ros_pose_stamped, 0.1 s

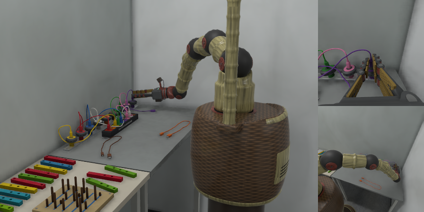R 834 -445 86, 96 23 -14, 23 -97 1, 11. Base. Camera -595 1581 734, 51 -81 -28, -85 -53 0
pose: {position: {x: 0.8343, y: -0.4445, z: 0.0862}, orientation: {x: -0.750, y: -0.093, z: -0.651, w: 0.073}}
gripper: {position: 0.0107}
base: {forward: 0.0000, left: 0.0000, turn_left: 0.000}

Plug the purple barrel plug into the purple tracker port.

pose: {position: {x: 0.8325, y: -0.4435, z: 0.0763}, orientation: {x: -0.752, y: -0.092, z: -0.648, w: 0.073}}
gripper: {position: 0.0000}
